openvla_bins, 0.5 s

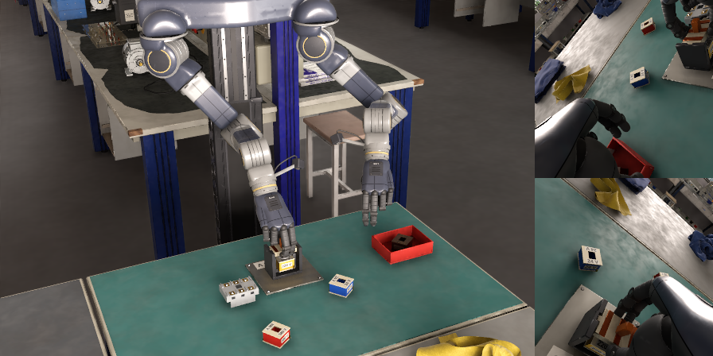R 37 168 1700, 5 89 45, 38 40 -84, 31, tips 15 19 124, 24 65 126, 6 65 125, -10 42 56, -22 42 51. L 257 91 1782, 4 90 44, 13 -44 89, 54, tips 15 -12 124, 24 -81 125, 6 -81 125, -10 -40 66, -21 -39 60. Base. Camera 975, -3 -90 -44

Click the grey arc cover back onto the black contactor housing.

128 128 128 128 128 128 120 128 126 128 128 137 128 128 136 128 128 127 132 128 127 131 128 128 128 128 128 128 143 128 128 128 128 128 128 128 128 128 128 128 128 128 128 128 128 128 128
